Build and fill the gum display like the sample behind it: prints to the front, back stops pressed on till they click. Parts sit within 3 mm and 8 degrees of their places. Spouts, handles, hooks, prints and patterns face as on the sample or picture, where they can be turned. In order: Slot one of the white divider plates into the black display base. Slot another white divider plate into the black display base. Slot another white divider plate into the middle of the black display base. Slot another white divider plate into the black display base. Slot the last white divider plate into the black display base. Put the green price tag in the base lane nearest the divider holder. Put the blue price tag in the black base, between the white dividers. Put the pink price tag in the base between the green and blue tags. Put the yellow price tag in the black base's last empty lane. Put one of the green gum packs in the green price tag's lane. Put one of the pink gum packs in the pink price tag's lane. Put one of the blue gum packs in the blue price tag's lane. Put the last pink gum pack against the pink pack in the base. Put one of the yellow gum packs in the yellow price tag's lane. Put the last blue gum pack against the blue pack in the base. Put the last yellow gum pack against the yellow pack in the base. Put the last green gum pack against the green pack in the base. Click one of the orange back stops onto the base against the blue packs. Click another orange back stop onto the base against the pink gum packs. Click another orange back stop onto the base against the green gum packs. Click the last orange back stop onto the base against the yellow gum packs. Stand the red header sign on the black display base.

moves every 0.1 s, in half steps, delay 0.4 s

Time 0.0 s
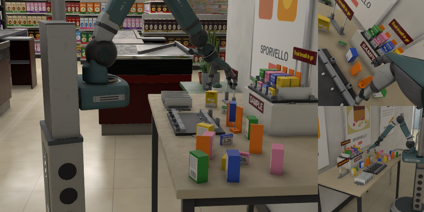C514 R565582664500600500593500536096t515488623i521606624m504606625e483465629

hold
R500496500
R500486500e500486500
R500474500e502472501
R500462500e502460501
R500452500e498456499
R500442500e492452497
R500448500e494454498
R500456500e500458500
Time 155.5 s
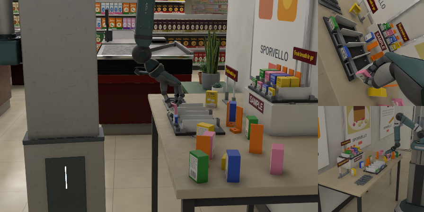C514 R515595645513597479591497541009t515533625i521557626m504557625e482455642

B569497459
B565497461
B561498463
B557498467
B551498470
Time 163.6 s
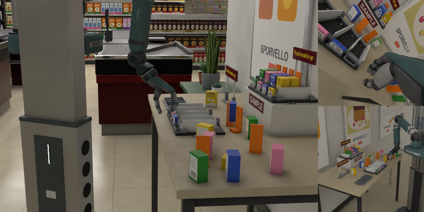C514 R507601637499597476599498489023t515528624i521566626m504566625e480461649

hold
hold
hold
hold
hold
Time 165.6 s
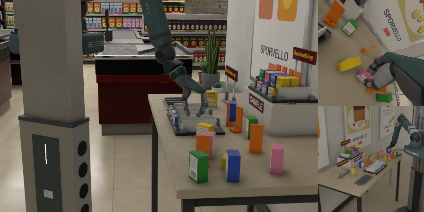C514 R535593595495597476596498472023t515528624i521566626m504566625e475464635

R547518404498506499500
R543528406498506499500
R534548424498506499500
R523564448
R512562474497502498500
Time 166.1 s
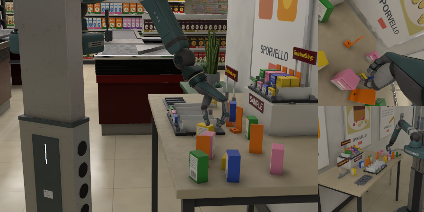C514 R551596567493597475594498465023t515528624i521566626m504566625e477480627

R503550492
R500528500
R499510502
hold
R499502502500500500500
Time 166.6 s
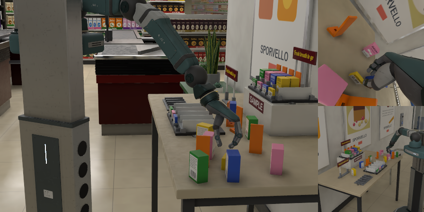C514 R555609557493597475593498463023t515528624i521566626m504566625e478504623

hold
R500500500
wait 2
R501516498
R501530498
R501536498
R500530500
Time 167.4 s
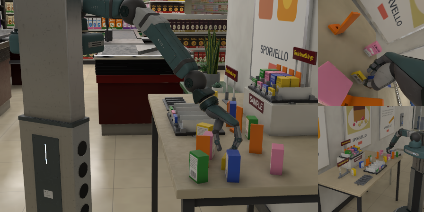C514 R555610558493596475593497463023t515528624i521566626m504566625e478505623

R499520502
R500506500498500499500
hold
hold
Rt500505500i500493499m500495500
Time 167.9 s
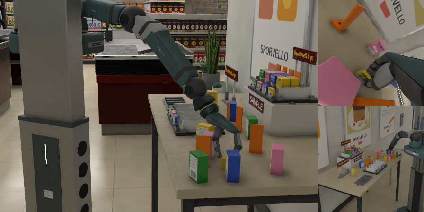C514 R555618557493596475593497463023t515528624i521566626m504566625e477514623

hold
Ri500494500m500495500
Rt500504500i500495500m500495500
Rt500504500i500495500m500495500
Rt500504500i500494500m500495500
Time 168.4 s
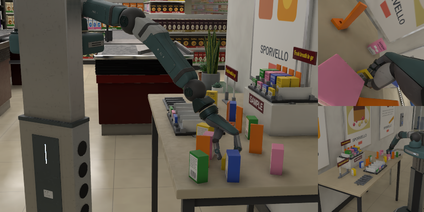C514 R555618557493596474593497463015t515531624i521561625m504562625e477513623

Rt500501499i499498499m500499499
Rt500506498i499497498m500499499
hold
Rt501507498i500496499m500498499
R500496500
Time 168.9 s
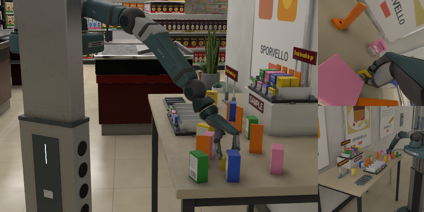C514 R555618557493596474593497463010t515533625i521557626m504558626e477513623

R500476500
R500450500
R500422500
R499404504
R498406528500496500500
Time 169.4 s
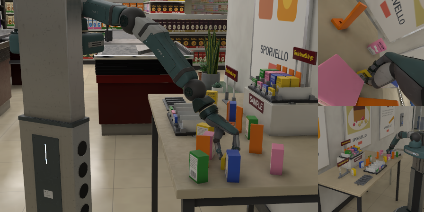C514 R555615557493596474593497463008t515534624i521557626m504558625e477511623

R497424558502492501500
R495448588502490501500
R491468604502488501500
R486482611500486500500
R483488612500486500500
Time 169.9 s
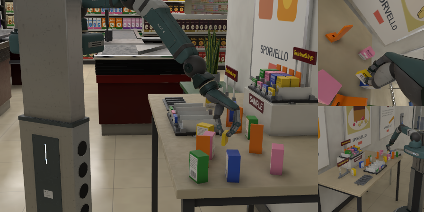C514 R555593565494596474594496466008t515534624i521557626m504558625e478486626

R481492612501486503500
R476494612501486503500
R472496611502486501500
R467498610500486500500
R463502610500484500500
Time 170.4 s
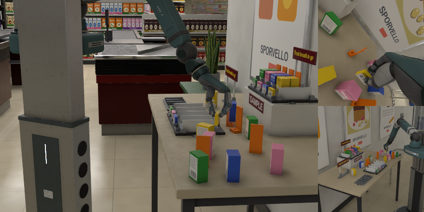C514 R551589591497596473597496477008t515534624i521557626m504558625e479468637

R458504607502484501500
R453506603502484501500
R449508603502484501500
R445512600500484500500
R443516597500484500500
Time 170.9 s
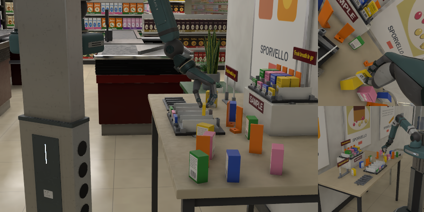C514 R541588620501596472599496491008t515534624i521557626m504558625e479458648

R440526590502484501500
R445536576502486501500
R462542549
R483542522500496500500
R497526508
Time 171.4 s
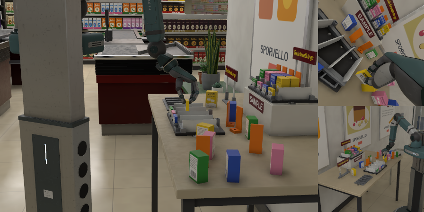C514 R525593647505596473600496506008t515534624i521557626m504558625e481455658

hold
R499500502502500501500t500505499
hold
hold
R502518501
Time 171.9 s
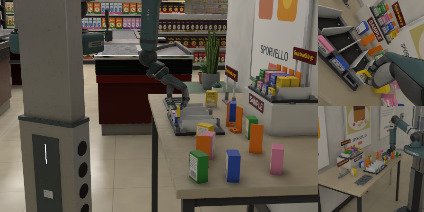C514 R521600652506596473599496510008t515534624i521557626m504558625e485461660

R502536501501500498500
R504544501
R502538501501500498500
R502522501
hold
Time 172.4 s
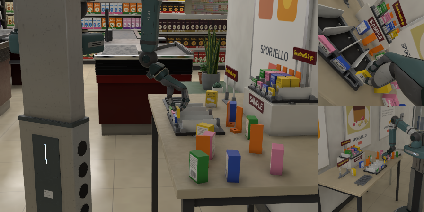C514 R521605652506596473600496509009t515534624i521557626m504558625e487465660

hold
hold
hold
hold
hold
R498502499500502500500
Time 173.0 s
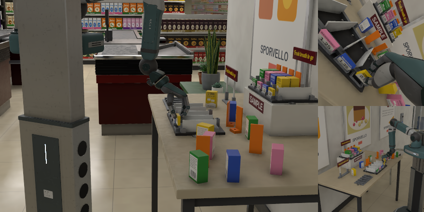C514 R522609652507596473600496509009t515534624i521557626m504558625e490470660

R498504499502502501500
R499506497502504501500
R501508498
R500514500
R499520502500500500500
R499520502
R500518500
R500510500t500506498m500499500
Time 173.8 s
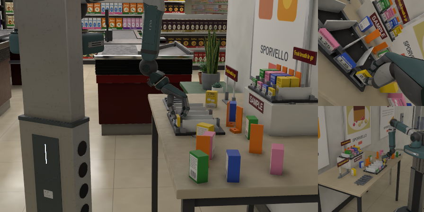C514 R522611652506597475600496507009t515534624i521557626m504558625e490472659

R500504500
hold
hold
hold
hold
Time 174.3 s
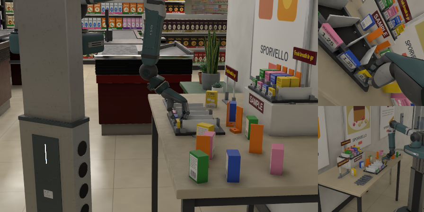C514 R521615652506597475600496507009t515534624i521557626m504558625e491476659

hold
Rt500503499i500498499
Rt501500500i500499500m500499500
Rt500498500i500502500m500502500
Rt500496500i500504500m500505500
Rt500494500i500510500m500508500
Ri500508500
Rt500498500i500505500m500503500
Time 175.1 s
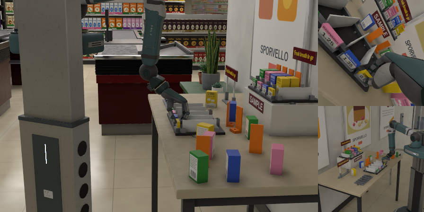C514 R521615652506597475600496507011t515532624i521558626m504559626e491476659

hold
R500492500t500501500
R500476500i500499500
R500466500
R500464500
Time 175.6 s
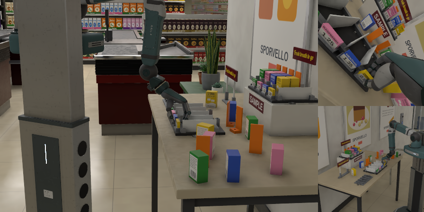C514 R521615652506597475600496507023t515527624i521566626m504566626e491476659

R499474502
hold
hold
R500500500
hold
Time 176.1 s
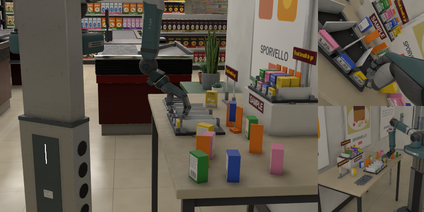C514 R521608652506597475600496507022t515528624i521565626m504566626e489469660

R508492498t500489500i500512500m501511500
R523480494t500488500m501512500
R547472488502502501500
R575470481
R593474475502502501500
R600476475502502501500
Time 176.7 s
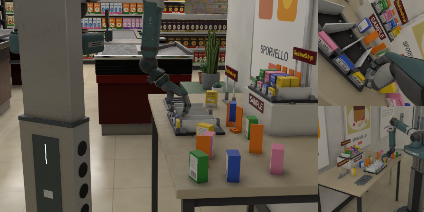C514 R524606651506597475600496507038t515521624i521573626m504573626e488467660

R603480475502502501500
R605484476503502499500
R605486476503502499500
R603490475503502499500
R604492473503502499500
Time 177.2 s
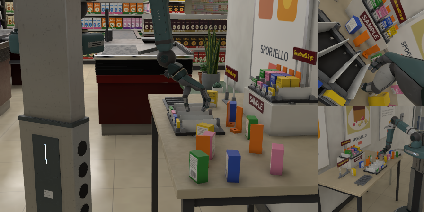C514 R547599646504597477600497505046t515516624i521577626m504577626e487465660

R606494474503502499500
R603498475503502499500
R599502477
R583508481501502498500
R558516486
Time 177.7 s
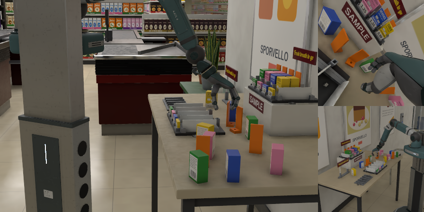C514 R572597640502598478600498503046t515516624i521577626m504577626e492476659

R532516492
R513508499
hold
R500500500500500500500
hold
